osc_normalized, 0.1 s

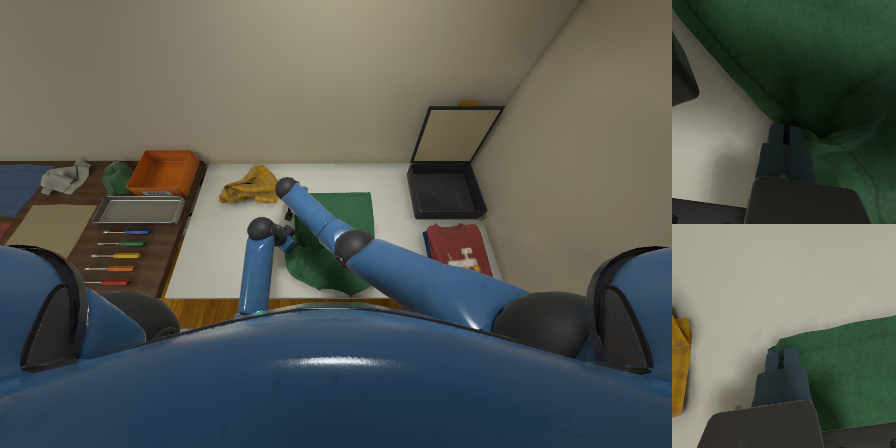R 617 154 19, 47 0 -88, 0 -100 0, 3. L 410 159 19, 22 -21 -95, -69 -72 0, 3. Base. Head 0 63. Camera 93 0 796, 46 0 -89, 0 -100 0

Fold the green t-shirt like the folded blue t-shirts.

[0.000, 0.000, 0.000, 0.000, 0.000, 0.000, 0.97, -0.010, 0.012, 0.028, -0.001, 0.000, 0.007, 1.00, 0.000, 0.000, 0.000, 0.000, 0.000]
